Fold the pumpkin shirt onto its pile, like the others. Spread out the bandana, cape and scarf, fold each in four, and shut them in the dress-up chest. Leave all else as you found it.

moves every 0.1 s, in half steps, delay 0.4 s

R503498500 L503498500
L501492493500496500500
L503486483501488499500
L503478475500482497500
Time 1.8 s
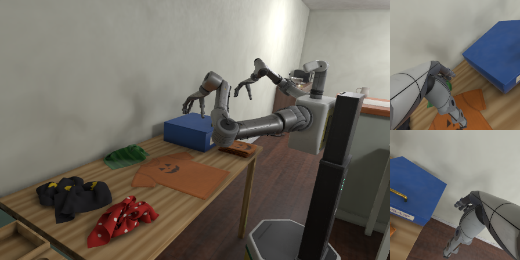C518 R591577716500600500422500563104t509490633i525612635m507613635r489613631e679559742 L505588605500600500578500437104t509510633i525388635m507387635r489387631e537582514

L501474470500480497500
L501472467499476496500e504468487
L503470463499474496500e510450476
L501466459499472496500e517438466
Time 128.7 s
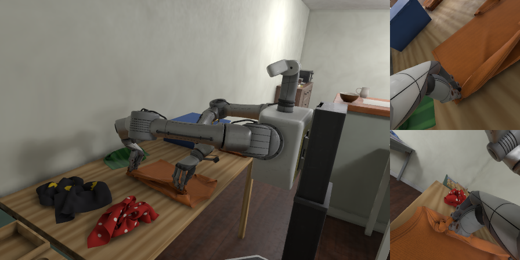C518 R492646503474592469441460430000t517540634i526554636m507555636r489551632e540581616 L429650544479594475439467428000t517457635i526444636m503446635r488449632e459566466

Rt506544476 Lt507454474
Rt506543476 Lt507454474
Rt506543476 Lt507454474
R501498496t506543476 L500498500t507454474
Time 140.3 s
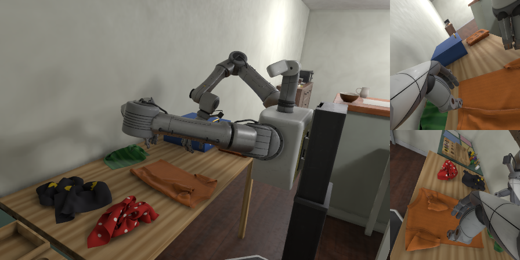C518 R507611538515599509416517448038t514523634i525578635m506578635r489579631e558514612 L452614547508599508466510407035t514474634i525423636m506422636r488421631e461550438

R486464576501520501500 L543458422486480503500e539464438
R485468581503520500500 L545462418484480501500
R485472581501518499500 L546466416484480501500
R486478579500518500500 L545472418486480503500
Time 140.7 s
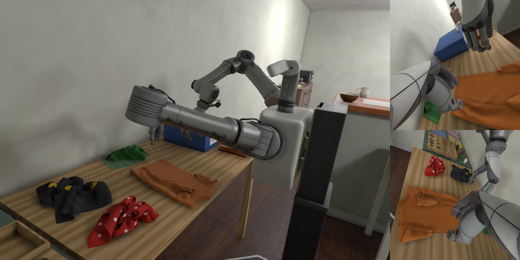C518 R505602552516598507410518461038t514523634i525578635m506578635r489579631e570512620 L459604534503600499481500402037t514476634i525422635m506422636r488421631e468538425

R488482569500516500500 L542476426487484504500
R490488555501512501500e518504510 L535482439490488501500
R493492541501508501500 L524488456492492500500
L511494477
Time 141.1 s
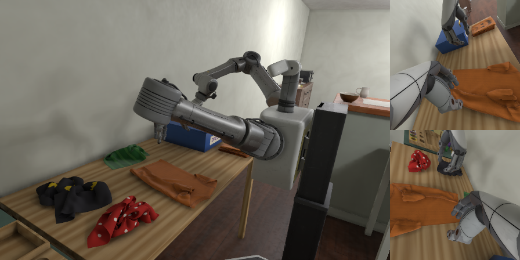C518 R501595568517598504405518474038t514523634i525578635m506578635r489579631e579513627 L468596516502599490497490401037t514476634i525422635m506422636r488421631e478531410

R500498506 L506498494
L503500500499500499500
L503498500
hold
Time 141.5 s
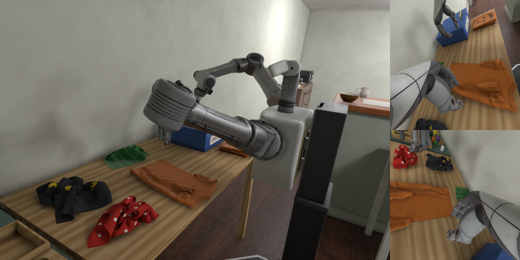C518 R499592581517599503403517483038t514523634i525578635m506578635r489579631e584515630 L475592503501599484507484402037t514476634i525422635m506422636r488421631e486531399

hold
R504498499
hold
hold
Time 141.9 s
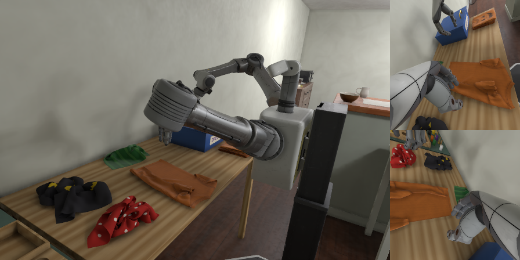C518 R498592581517598503403517483038t514523634i525578635m506578635r489579631e585515630 L475592502502598483508483402037t514476634i525422635m506422636r488421631e486531399

hold
R503498497499502499500
R501500490493506499500
R501500479486512497500
R500498466476518496500
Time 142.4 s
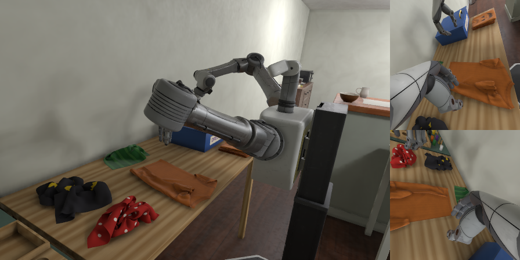C518 R498592581517598503403517483038t514523634i525578635m506578635r489579631e585515630 L475592502502598483508483402037t514476634i525422635m506422636r488421631e486531399

R498496453466526495500
R495494445458534492500e486514503
R493488436450542488500e484514501
R487482431442550482500e482520504
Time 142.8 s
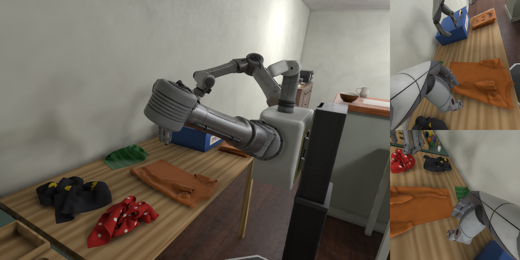C518 R498592578519598495402518488038t514523634i525578635m506578635r489579631e584515630 L475592502502598483507483402037t514476634i525422635m506422636r488421631e486531399

R481476428433558476500e480526509
R473470431428564471500e479530510
R463464438423570464500e479534510
R454460449418576455500e479536510
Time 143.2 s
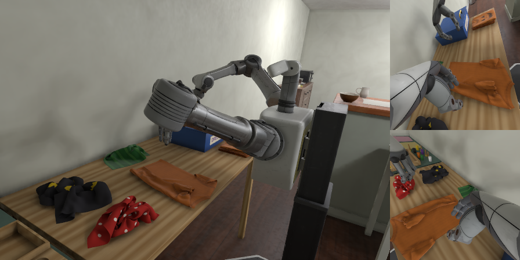C518 R497590564520589459404525507038t514523634i525578635m506578635r489579631e582517630 L475592502502598483507483402037t514476634i525422635m506422636r488421631e486531399

R445460465413582448500
R436464482408586440500
R429476500405588431500
R427492517403590424500
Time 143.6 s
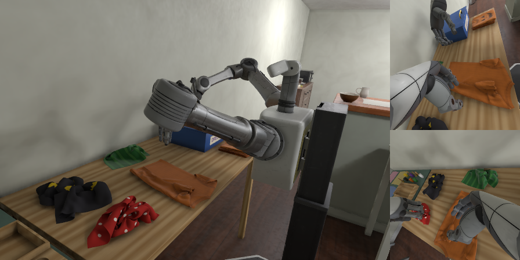C518 R489582548506551414423557529038t514523634i525578635m506578635r489579631e578522631 L475592502502598483507483402037t514476634i525422635m506422636r488421631e486531399

R427510534403592418500
R431530550402592414500
R432542563399596411500
R434544572399596414500
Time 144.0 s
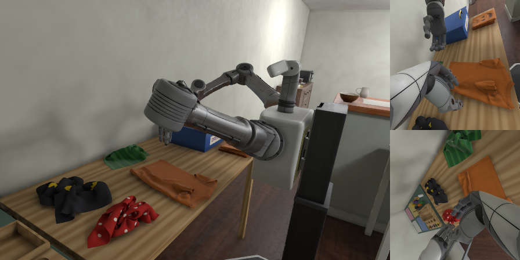C518 R473574545458498409476597509038t514523634i525578635m506578635r489579631e573530633 L475592502502598483508483402037t514476634i525422635m506422636r488421631e486531399

R441542577405594423500
R455552577412590427500
R475564568416588425500e482532499
R495576557422584425500e486528500
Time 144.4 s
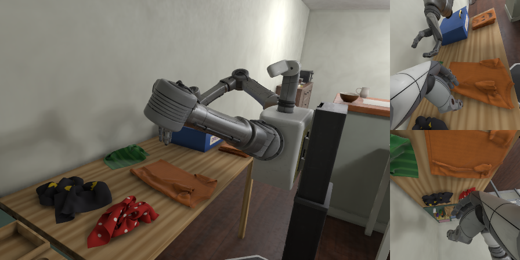C518 R455580558407495463519578441038t514523634i525578635m506578635r489579631e569538635 L475592502502598483508483402037t514476634i525422635m506422636r488421631e486531399

R512578542429576430500e483528497
R520564537440568435500e490518499
R524546530452558444500e492510497
R528530520462548451500e494504497
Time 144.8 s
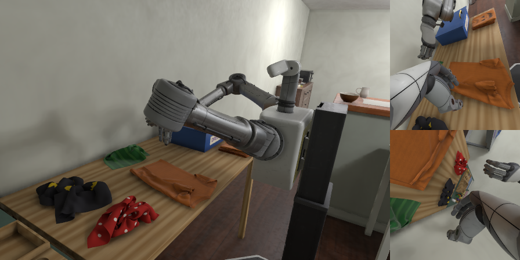C518 R446594574411543515493519402038t514523634i525577635m506578635r489579631e565545635 L475592502502598483507483402037t514476634i525422635m506422636r488421631e486531399

R533522510469540455500e493502496
R535518501472534458500e491500494
R537514494474528461500e491500494
R535510490477522463500e493502496
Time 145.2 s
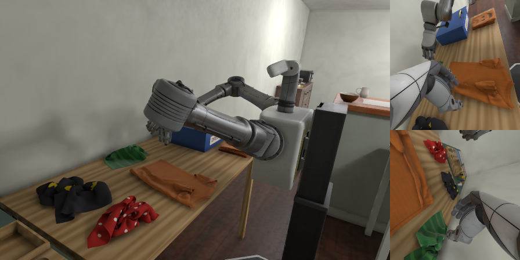C518 R452609582450584521451493413038t514523634i525577635m506578635r489579631e564549635 L475592502502598483507483402037t514476634i525422635m506422636r488421631e486531399

R532506487481518470500
R530504487484514476500
R523500489489508483500
R516500493493504487500
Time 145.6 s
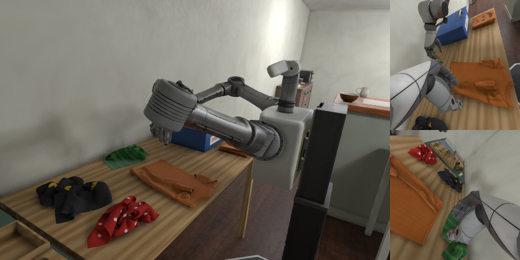C518 R460613581482598510430495429038t514523634i525577635m506578635r489579631e563549634 L475592502502598483508483402037t514476634i525422635m506422636r488421631e486531399

hold
R504498499499502499500
hold
hold
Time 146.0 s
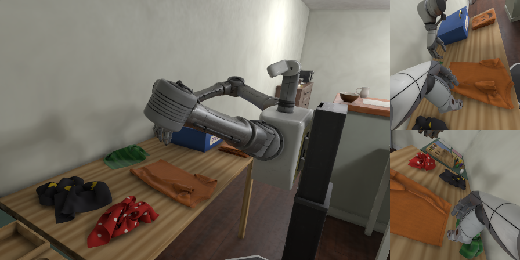C518 R466615579498600501424499435038t514523634i525577635m506578635r489579631e563549634 L475592502502598483507483402037t514476634i525422635m506422636r488421631e486531399

hold
hold
hold
R503498503
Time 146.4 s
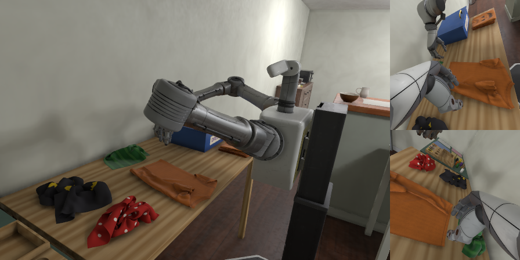C518 R466615578500600500423500436038t514523634i525577635m506578635r489579631e562549634 L475592502502598483507483402037t514476634i525422635m506422636r488421631e486531399

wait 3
Le500490506
Le504480507
R503500500 Le507474510
Le509472511
